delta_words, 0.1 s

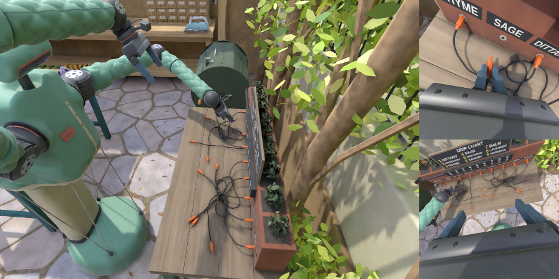R -199 380 772, 50 87 -4, -8 0 -100, 110. L 129 895 1145, 60 79 9, 15 1 -99, 13. Base. Camera 1761, -1 68 73, 100 1 0

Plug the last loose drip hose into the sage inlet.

R right 0 tipaway 0 L right 34 down 5 near 3 cw 12 tipright 1 close 12 B500500500
